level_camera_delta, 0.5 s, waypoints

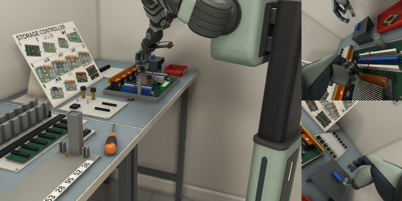R 19 347 1710, -1 100 1, -94 -1 35, 28, tips 12 19 104, 20 60 105, 5 59 105, -8 34 56. L -21 408 1487, -4 100 2, 48 4 -87, 14, tips 13 -26 104, 18 -52 105, 4 -53 105, -10 -47 102. Base. Camera 481, 1 36 93, 100 -2 0

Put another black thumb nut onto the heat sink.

R500500500500500500501t500500500i500501500m500500500r500500500 L500506499500530500486t502484495i499509497m500507498r500500500 B500500500
